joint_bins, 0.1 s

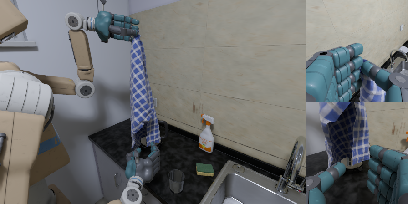R joints -29 16 108 124 -32 -20, 422 -244 1015, 90 44 0, 44 -90 0, 50, tips 0 -39 180, 43 37 183, 14 37 183, -14 37 183, -43 37 183. L joints 72 -4 116 27 -99 86, 544 -107 1600, 69 -70 -17, -72 -65 -26, 0, tips 0 22 176, 43 2 181, 14 2 181, -14 2 181, -43 2 181. Torso joints 672. Camera -59 -652 1515, 76 55 -34, 58 -81 -3

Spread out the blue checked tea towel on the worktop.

128 128 128 128 128 128 81 128 128 128 128 128 128 128 128 128 128 128 128 128 128 128 128 128 128 128 128 128 0 128 128 128 128 128 128 128 128 128 128 128 128 128 128 128 128
